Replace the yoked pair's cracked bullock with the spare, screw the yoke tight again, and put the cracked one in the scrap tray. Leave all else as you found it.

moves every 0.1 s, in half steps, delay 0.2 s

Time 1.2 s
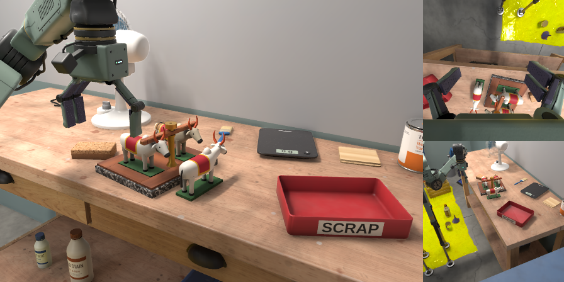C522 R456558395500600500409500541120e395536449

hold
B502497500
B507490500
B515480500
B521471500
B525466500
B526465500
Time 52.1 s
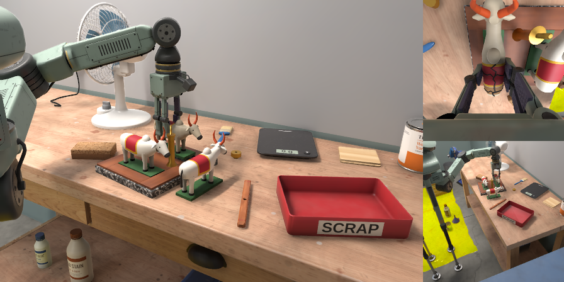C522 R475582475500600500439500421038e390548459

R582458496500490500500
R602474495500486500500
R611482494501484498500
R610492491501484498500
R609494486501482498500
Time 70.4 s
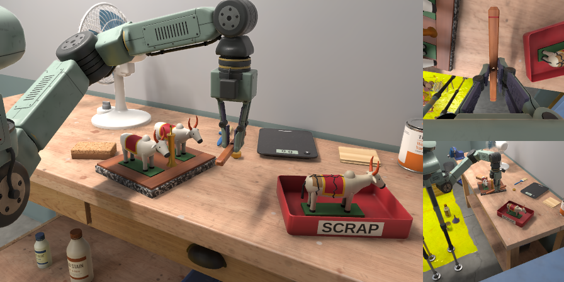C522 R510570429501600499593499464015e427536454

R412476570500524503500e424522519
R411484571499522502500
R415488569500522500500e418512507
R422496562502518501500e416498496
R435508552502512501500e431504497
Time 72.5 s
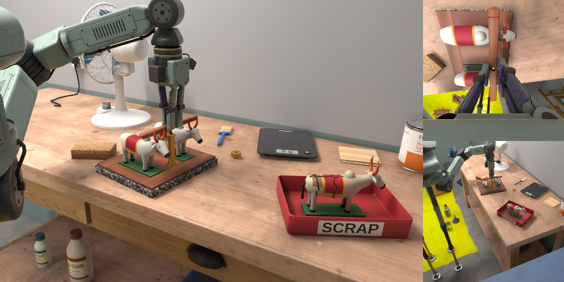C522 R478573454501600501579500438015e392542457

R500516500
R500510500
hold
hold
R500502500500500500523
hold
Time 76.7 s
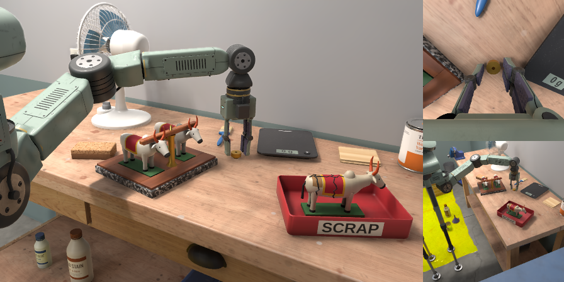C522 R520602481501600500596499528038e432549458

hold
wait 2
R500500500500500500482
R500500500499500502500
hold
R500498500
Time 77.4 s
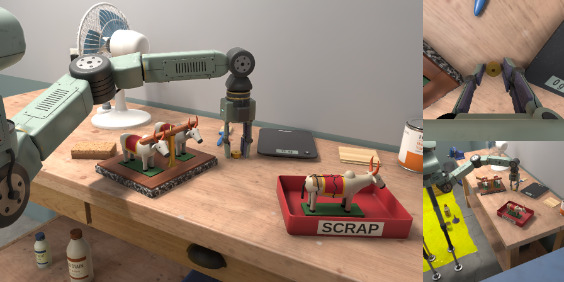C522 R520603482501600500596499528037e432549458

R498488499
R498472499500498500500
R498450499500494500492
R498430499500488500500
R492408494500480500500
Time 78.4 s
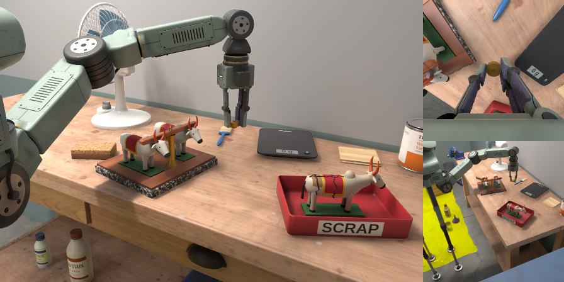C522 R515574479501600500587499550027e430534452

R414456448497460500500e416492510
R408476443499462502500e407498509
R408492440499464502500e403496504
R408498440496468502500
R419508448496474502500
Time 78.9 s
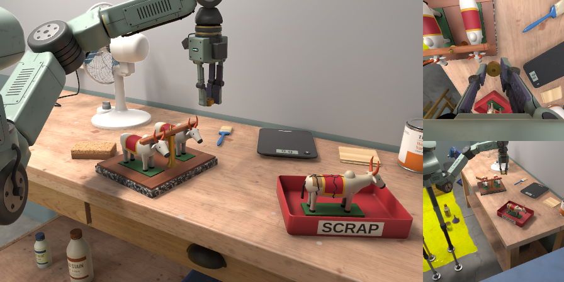C522 R495561466501600501565498576027e408531453

R432518458497480500500
R454528471497486500500
R473532483497492500500
R490528493
R497518498
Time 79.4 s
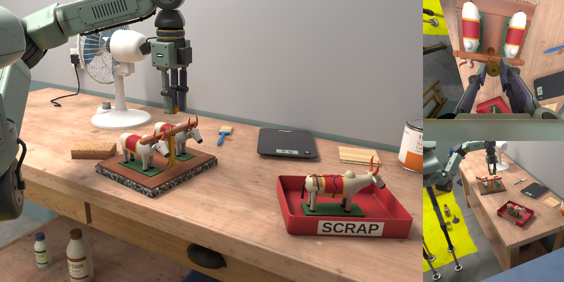C522 R478565455501600500549499587027e391530450

R500510500
R500506500
hold
R500502500
hold
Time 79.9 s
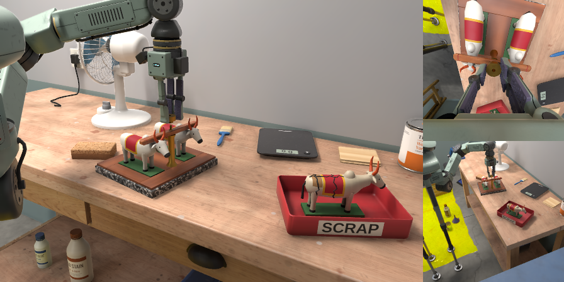C522 R477568454501600499548500588027e390531451

R500500500
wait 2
R501506498
R503514500
R503520500
R502518501
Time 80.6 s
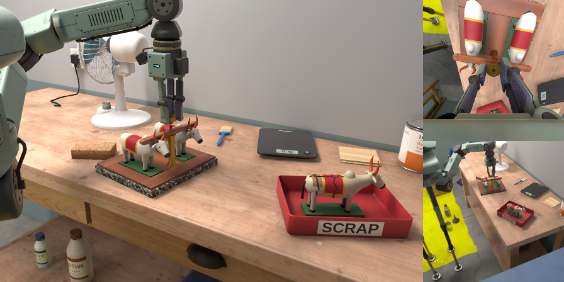C522 R477569454501600499548500588027e390532451

R502520501500510500500
R502520501499526502500
R500514500499550502500e507534520
R498502499500572500500e512540524
R500502500500592500500
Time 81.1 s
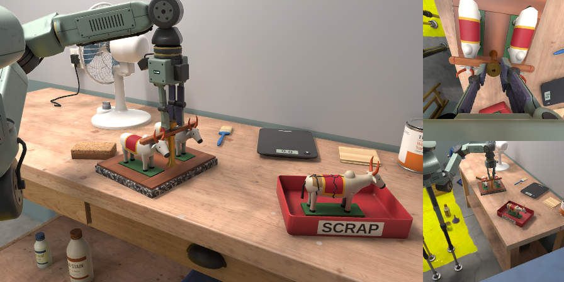C522 R478572454501600500559500581027e390535453

R498502499500608500500
R498502499500614500500e511528515
R498502499500614500500e504514508
R498502499501616498500e499504502
R498502499501614498500e498500499
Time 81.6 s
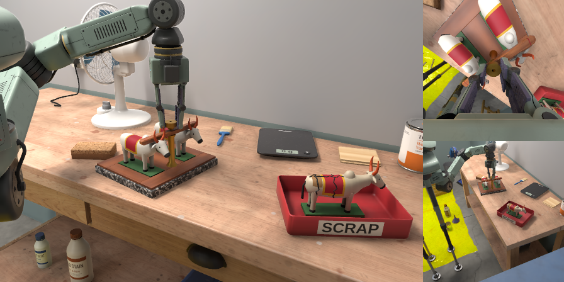C522 R478572454500600499600500506027e393543458

R500502497501614498500e502504501
R500502497500616500500e500500500
R500502497500616500500e499502502
R500502497500614500500e497500500
R500502497500616500500e498500499
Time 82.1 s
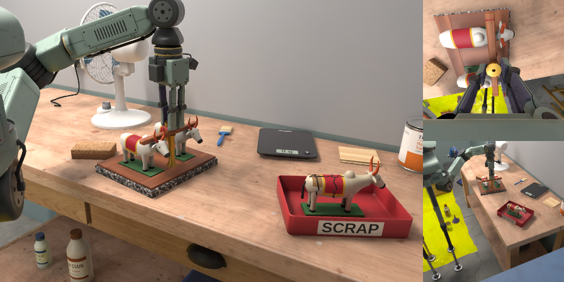C522 R478572454500600500558499419027e393543458

R500502497500616500500e499504502
R500502497501614498500e496500499
R500502497501614498500e499504502
R500502497500614500500e500502500
R500502497500616500500e498498499
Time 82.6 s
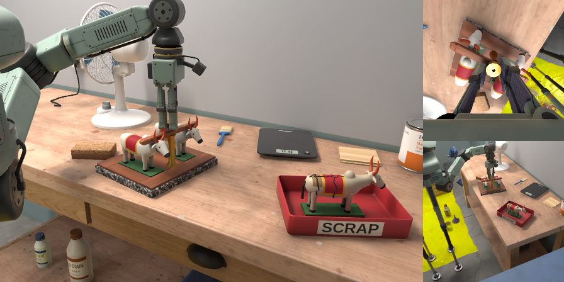C522 R478572454501600500462500408027e393544458

R500502497501616498500e497502500
R500502497501616498500e500500500
R500502497501616498500e499504502
R500502497501614498500e497502500
R498502499501616498500e496500499
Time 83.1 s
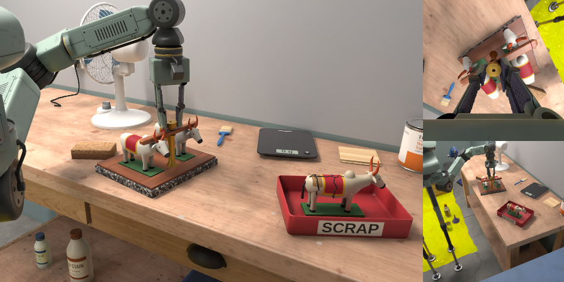C522 R478572454500600499401500484027e393544458

R498502499501616498500e497504500
R498502499500614500500e496500499
R498502499500612500500e502510504
R498502499500596500500
R498502499500576500500
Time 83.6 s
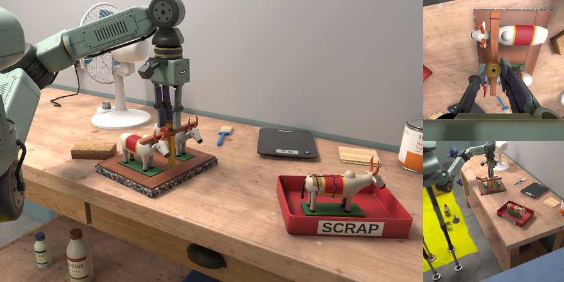C522 R478572454500600500434500575027e393544458

R498502499500544500500
hold
hold
hold
R498500499500496500510
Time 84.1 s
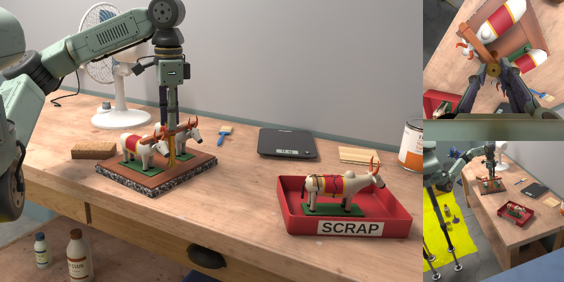C522 R478572454501600500474500597027e395548460

R498500499500488500500
R498498499500466500500
R500498500500440500500
R500498500500412500500e483458480
R500500500500394500500
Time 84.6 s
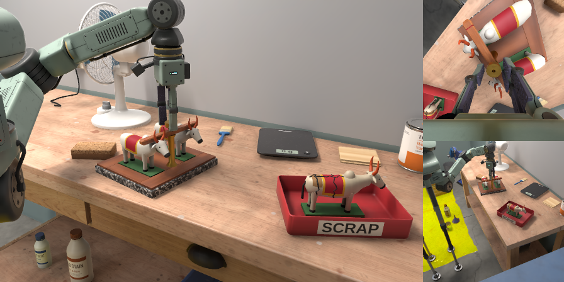C522 R478572454501600500453500588037e394546459

R500500500498388499500
R500500500498382499500e488464479
R500500500498384499500e492474484
R500500500499384502500e498492496
R499500502499384502500e502506504
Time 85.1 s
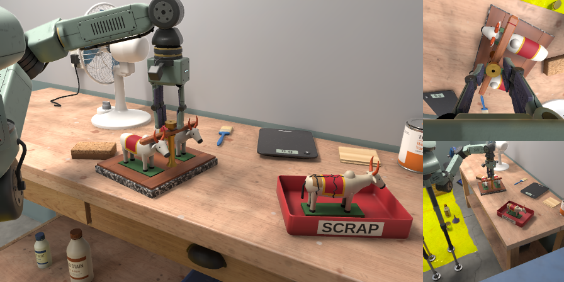C522 R478572454501600500400501508037e390535453

R500500500500382500500e500500500
R500500500500384500500e498498499
R500498500500386500500e500504503
R502500501500384500500e498500499
R500502500500386500500e498498499
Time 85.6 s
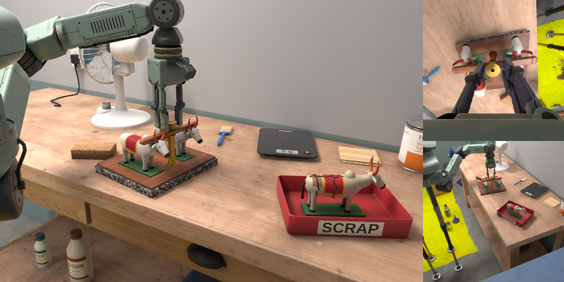C522 R478572454500600500443500418037e390536454

R498500499500382500500e499502502
R500500500498384499500e498498499
R500500500497384500500e501500498
R500500500499382502500e502504501
R500500500500384500500e501498498
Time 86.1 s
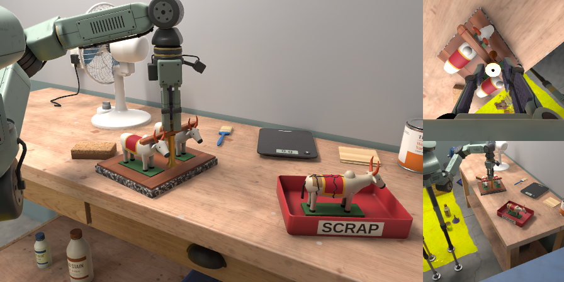C522 R478572454501600499542499409037e390535453

R500500500500386500500e498498499
R500500500500382500500e500502503
R500500500499382502500e500498500
R500500500499384502500e500498500
R500500500500384500500e502504501
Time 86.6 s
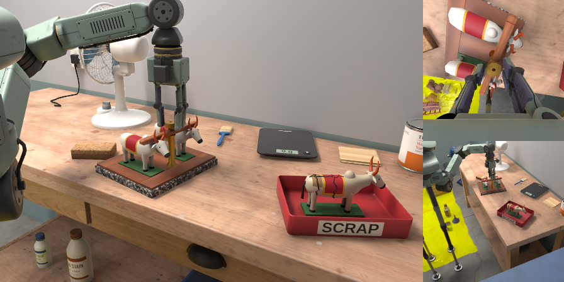C522 R478572454500600500599500490037e390535453

R500500500500384500500e498498499
R500500500500388500500e498500499
R500500500500404500500e498494496
R500500500498424499500
R500500500500456500500
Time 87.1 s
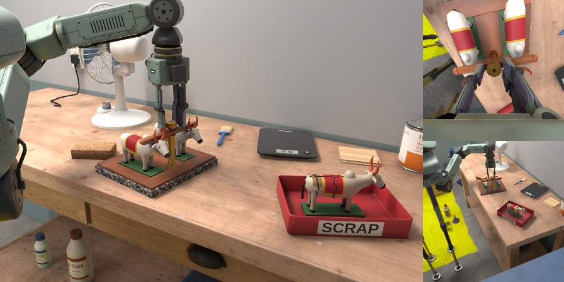C522 R478572454501600500564500577037e390535453

R500498500500484500500
R500500500
hold
R500500500500502500483
R500500500500512500500
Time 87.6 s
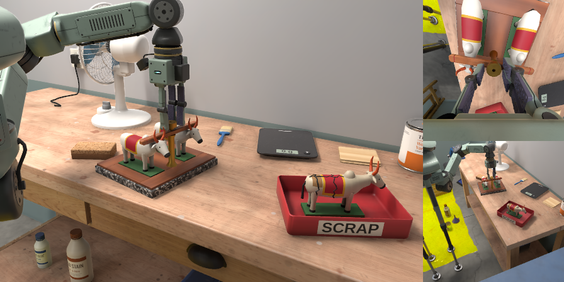C522 R478572454501600500547500588037e389532451

R501500498500526500500
R501502498500550500500
R501500498500572500500
R501500498500594500500e516548529
R501500498500606500492
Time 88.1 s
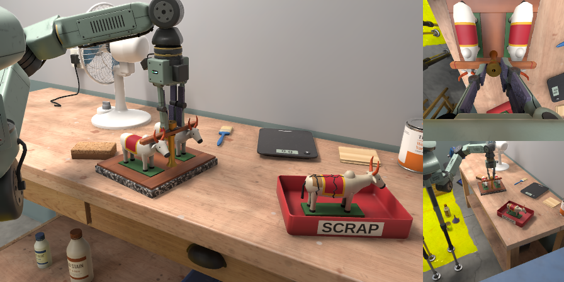C522 R478572454501600500573500568028e391536454

R501500498500614500500e513536519
R501500498500616500500e507520510
R501500498500614500500e502502501
R501500498500614500500e502502501
R500500497501612498500e498500499
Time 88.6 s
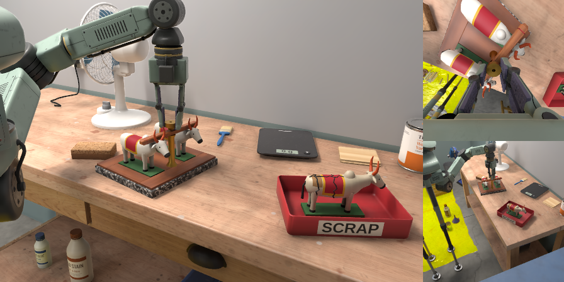C522 R478572454500600500597500476027e393544458

R500500497500612500500e498498499
R500500497500616500500e502502501
R500500497500616500500e500498500
R500500497500616500500e502502501
R500500497500614500500e500500500
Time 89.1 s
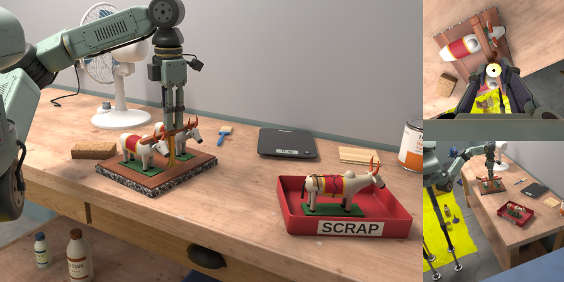C522 R478572454500600500531500405027e393544458

R500500497500614500500e498498499
R500500497500616500500e502502501
R500500497500616500500e498498499
R500500497501612498500e497502500
R500500497501612498500e497502500
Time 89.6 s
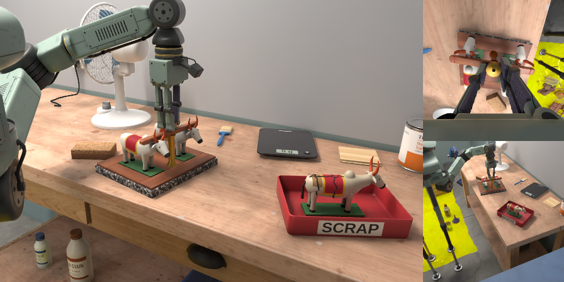C522 R478572454500600500435500424027e394544458

R500500497501614498500e498500499
R500500497501612498500e499504502
R500500497501612498500e496498499
R500500497501612498500e497502500
R498500499498614499500e497502500
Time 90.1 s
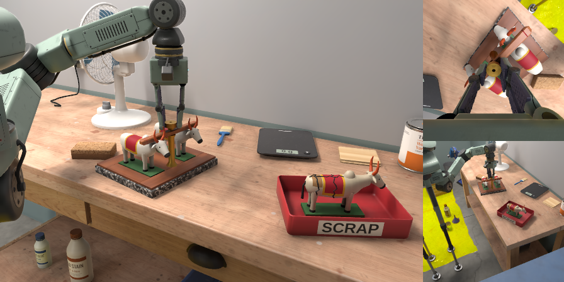C522 R478572454500600500401500515027e394544458

R498500499498614499500e498500499
R498500499500610500500e499504502
R500500497500596500500
R501500498500576500500
R501500498498544499500
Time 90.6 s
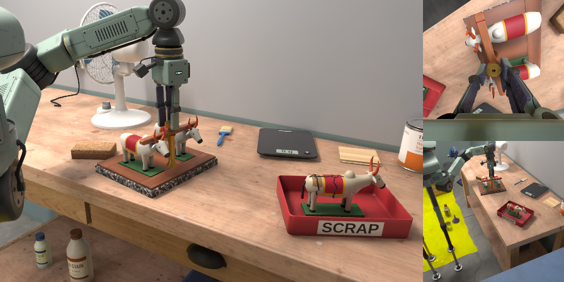C522 R478572454500600500456500590027e394546459

R500500500498518499500
hold
hold
R501500498500496500510e495494496
R501500498500488500500e494490495
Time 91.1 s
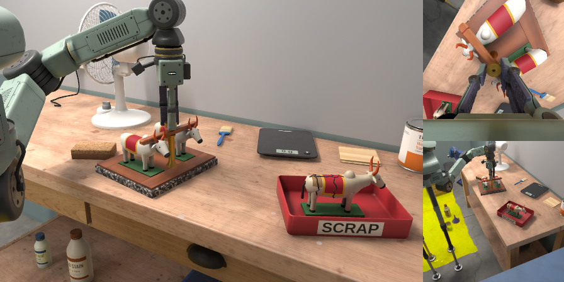C522 R478572454500600500475500597027e395548460

R501500498498464499500
R500500500498438499500
R499502502500412500500
R497500500500394500500
R500500500500386500500e481446469
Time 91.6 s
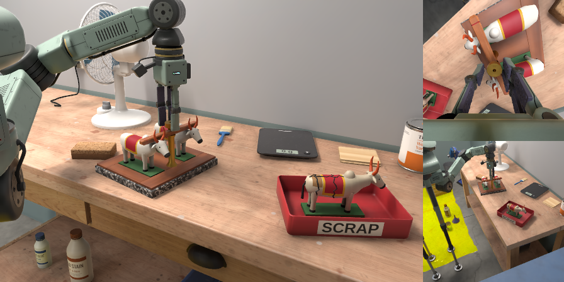C522 R478572454500600500438500578037e393543458

R500498500500384500500e488460476
R500498500500384500500e495482489
R500500500498384499500e497500500
R499502502498384499500e499502502
R500500500500382500500e500500500
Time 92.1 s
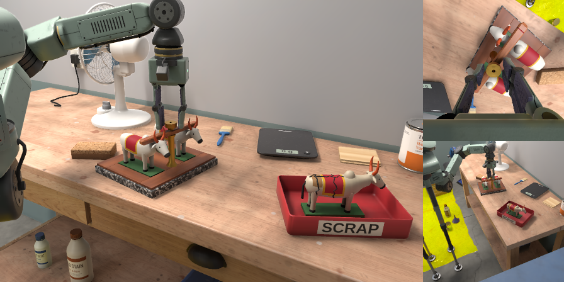C522 R478572454501600500401500488037e390535453

R500500500499386502500e502502501
R500500500499384502500e502500501
R500500500500386500500e498500499
R500500500500382500500e498500499
R500500500500386500500e500502500
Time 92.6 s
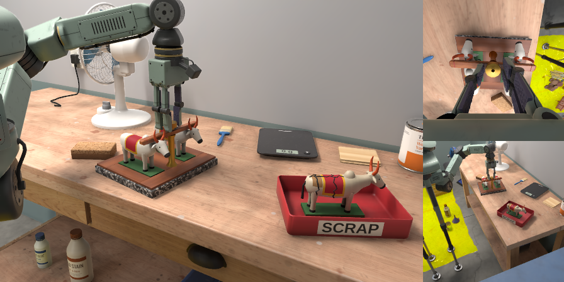C522 R478572454500600500461500408037e390535453

R500500500500382500500e500500500
R500500500500384500500e500500500
R500500500498386499500e500500500
R500500500498384499500e500500500
R500500500499382502500e500500500
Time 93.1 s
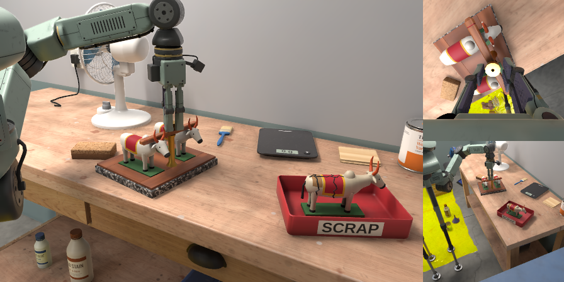C522 R478572454501600500559499419037e390536453

R500500500499386502500e502500501
R500500500500384500500e500500500
R500500500500384500500e500500500
R500500500500382500500e500500500
R500500500499384502500e498492496
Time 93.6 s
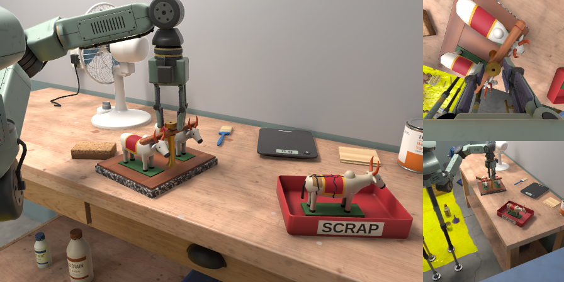C522 R478572454501600500599499511037e390536453

R500500500499388502500e498498499
R500500500500402500500e498494496
R500500500500424500500
R500500500500456500500
hold
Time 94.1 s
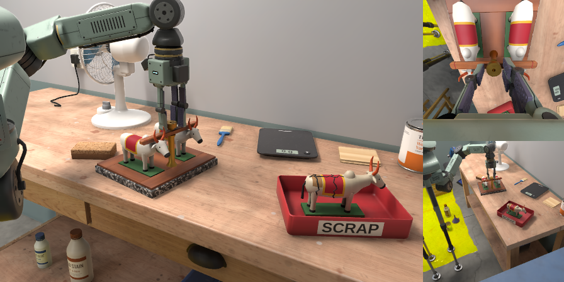C522 R478573454500600500553500585037e390533452

hold
hold
R500500500500512500483
R500500500500526500500
R500500500500550500500
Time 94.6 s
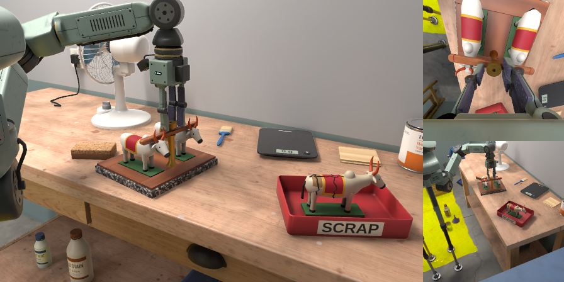C522 R478572454500600500550500587036e390533452

R500500500500572500500
R500500497500592500500e513546527
R500500497500608500500
R500500497500612500492e513536519
R500500497498614499500e507520510
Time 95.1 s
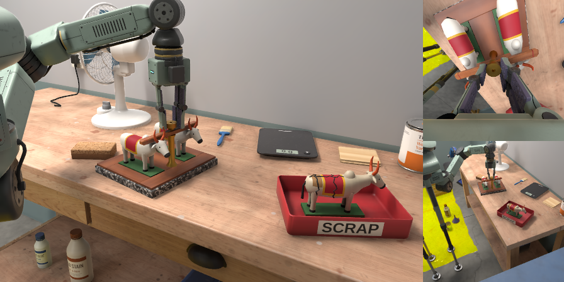C522 R478573454500600500593500537027e392542457

R501500498498614499500e499502502
R501500498500612500500e499502502
R500500497501614498500e497502500
R500500497501616498500e498500499
R500500497500612500500e500502500
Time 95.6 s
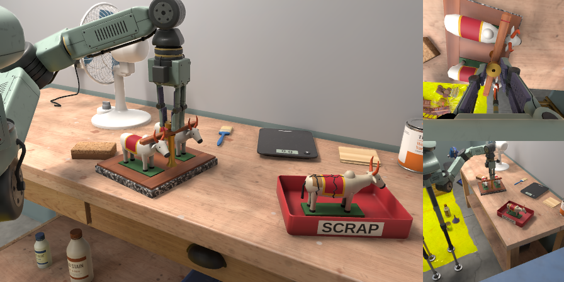C522 R478573454500600500580500440027e393544458

R501500498500616500500e498498499
R501500498500614500500e502502501
R500500497500614500500e500500500
R500500497500614500500e498498499
R500500497500614500500e502502501
